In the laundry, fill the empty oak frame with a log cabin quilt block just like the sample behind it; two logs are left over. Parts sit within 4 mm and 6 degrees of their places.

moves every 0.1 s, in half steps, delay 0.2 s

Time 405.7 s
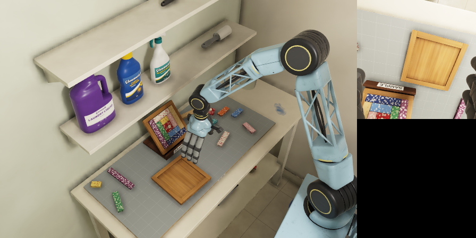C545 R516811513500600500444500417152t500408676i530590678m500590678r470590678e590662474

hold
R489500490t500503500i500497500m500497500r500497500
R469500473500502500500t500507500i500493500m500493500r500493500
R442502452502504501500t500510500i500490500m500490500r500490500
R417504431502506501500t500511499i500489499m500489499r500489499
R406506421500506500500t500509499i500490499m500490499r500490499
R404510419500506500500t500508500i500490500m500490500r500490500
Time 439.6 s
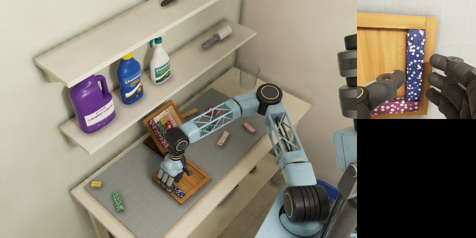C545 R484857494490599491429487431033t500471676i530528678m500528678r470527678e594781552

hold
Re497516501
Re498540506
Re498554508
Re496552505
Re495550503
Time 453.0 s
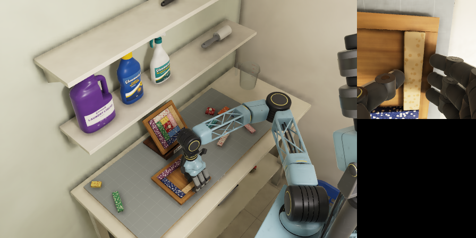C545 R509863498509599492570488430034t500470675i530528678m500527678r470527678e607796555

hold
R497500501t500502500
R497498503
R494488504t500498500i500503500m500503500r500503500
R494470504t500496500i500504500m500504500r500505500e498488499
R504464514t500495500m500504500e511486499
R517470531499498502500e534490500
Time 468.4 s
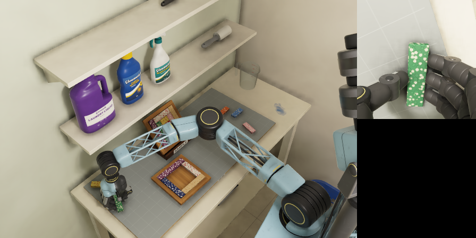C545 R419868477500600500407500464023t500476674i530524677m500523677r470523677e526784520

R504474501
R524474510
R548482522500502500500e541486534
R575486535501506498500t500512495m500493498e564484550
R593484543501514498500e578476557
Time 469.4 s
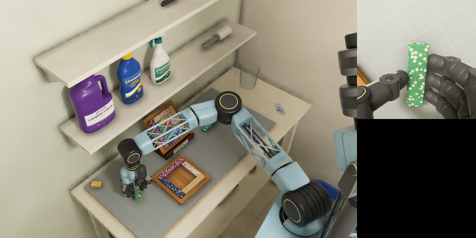C545 R444858489501600502401501484023t500476674i530523677m500523677r470523677e548773534

R595494543503556497500e584464525
R595498543503556497500e586464521
R597500544503556499500e589466518
R597508544503556499500e591472517
R592516542503554499500e586482515
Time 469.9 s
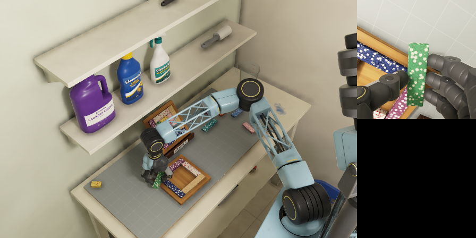C545 R469854500503600504406502534023t500476674i530523677m500523677r470523677e572763542

R571518533503542499500e568484509
R550516522502528501500e546494506
R524510510500514500500e522498503
R508504502e506498500
Re496498499
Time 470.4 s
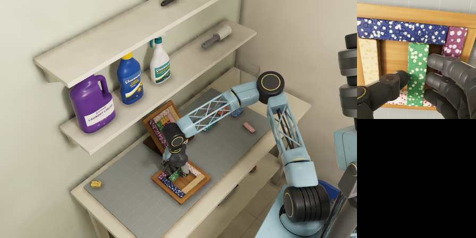C545 R491858510504600504430500571023t500476674i530523677m500523677r470523677e593758546

hold
hold
R499504497501498498500
R497510495
R497514497500498500500
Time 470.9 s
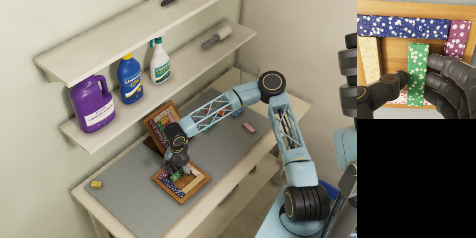C545 R492858510505600504430501571023t500476674i530523677m500523677r470523677e593758546

R498514499
R499510497
R497504497
R500504500494500504500e516520509
R502508501491500510500
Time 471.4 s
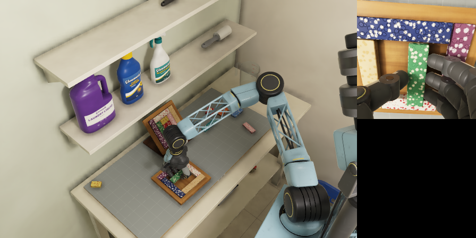C545 R491861510505600504429501570023t500476674i530523677m500523677r470523677e591759546

R502514501
R500518500497500503500
R498514499
hold
hold
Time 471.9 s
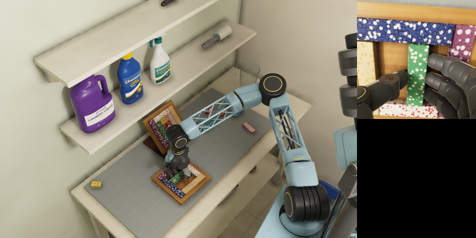C545 R491864510501600500429501570023t500476674i530523677m500523677r470523677e595763548

Rt500509497i500495499m500495499r500495499
R500500500t500503499i500498500m500498500r500498500
Rt500499500i500501500m500501500r500501500
hold
R498498499t500499500i500501500m500501500r500501500
R500496500503500503500i500501500m500501500r500501500
R502492501520502517500t500499500m500501500r500501500e521474494
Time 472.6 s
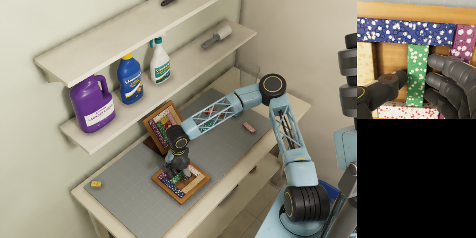C545 R491864510501600499429501570027t500474675i530525678m500525678r470524678e595763548

R502486501534502532500e533454488
R493488508525500527500
R479494520511500512500i500501500m500501500r500501500
R471500531t500498500m500502500r500502500
R475500526t500498501
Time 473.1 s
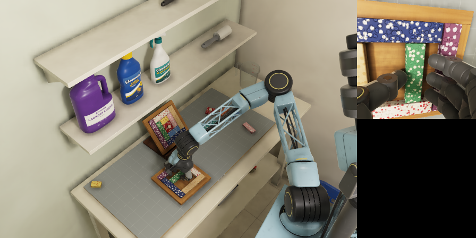C545 R489862512484597516432477569029t500473675i530526678m500525678r470525678e599757546

R487500515i500501500m500501500
hold
hold
hold
R503500499e503508503
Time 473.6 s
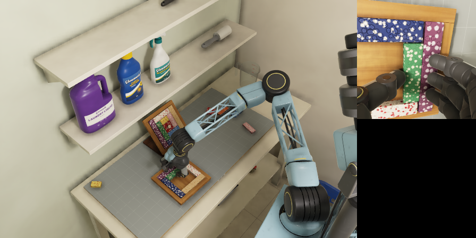C545 R485862516484597517432477569032t500471675i530527678m500527678r470527678e598757546

R504494495
R504480493t500501500
R506466496498500499500t500500499
R508470502492500493500t500499500
R514484509486498485500i500501500m500501500r500501500e505510504
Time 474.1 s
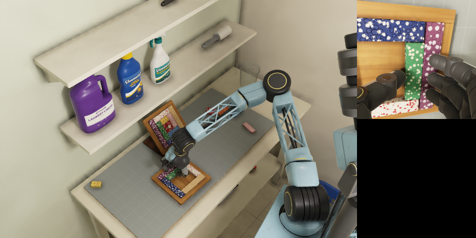C545 R486859515484597517432477569032t500471675i530527678m500527678r470527678e599756546

R525492514478496478500e507526511
R534494517476496476500e511526512
R539498517484496484500
R534506513494494494500
R523504507
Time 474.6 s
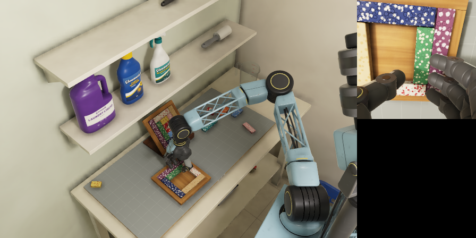C545 R493855518499600501428499569033t500471675i530528678m500528678r470528678e602758547

R508502502
hold
hold
Rt500499501i500501501r500501501
Rt500490504i500515504m500509503r500515504
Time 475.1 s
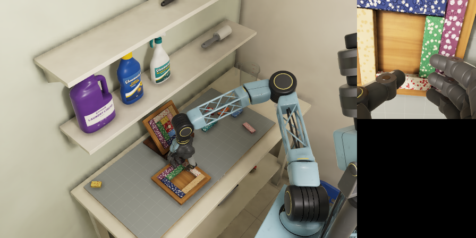C545 R496856519500600500426500568034t500471675i530528678m500528678r470528678e605759547

Rt500470507i500544504m500529506r500544504
Rt500451504i500577490m500549503r500577490
Rt500446498i500580477m500551498r500580477
Rt500462495m500538494
hold
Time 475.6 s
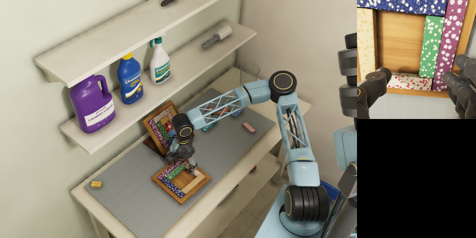C545 R496856519500600500426500568117t500430682i530597675m500571683r470597675e605759547

Rt500488495i500510492r500510492
Rt500493497
R502498501t500498498m500498500
R511494510t500504499m500495500
R523490520t500508500m500491500
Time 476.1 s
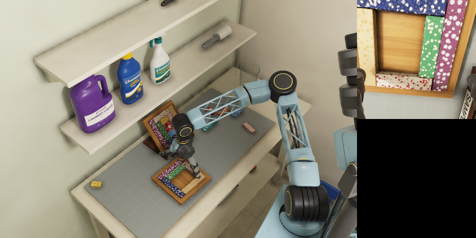C545 R497856519500600500426500568152t500408676i530625657m500590678r470625657e605759547

R536488532t500510500m500490500e546498500
R545486542t500511500m500489500e559502500
R550490548497500501500t500509500m500490500e563506499
R549494549t500507499m500489499e566506498
R549500551497500503500t500506499m500489499e564510497
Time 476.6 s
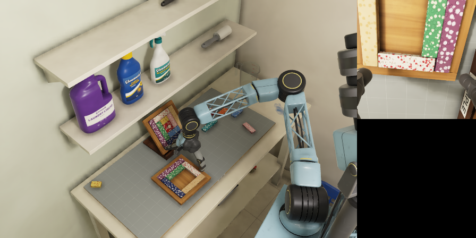C545 R505853527500600499426500568132t500420677i530625657m500576678r470625657e615758547

R548500553497500503500t500506499m500489500e564514497
R548500553497502503500t500507499m500489500e560516496
R546500553497502503500t500508500m500489501e561516494
R544500554495500503500t500509500m500488500e554516494
R543500556494500504500t500509500m500488500e552518494
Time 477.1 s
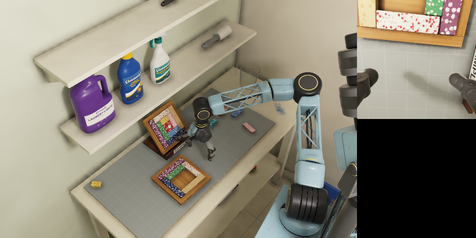C545 R518853541497600496427500568107t500430676i530625657m500560678r470625657e632761546

R543500556494500504500t500509500m500488500e551520493
R543500556496500505500t500509500m500488500e549520493
R540500557497500503500t500509500m500488500e542520493
R540500557497500503500t500510500m500488500e538520493
R542500558497500503500t500510500m500495500e536520493
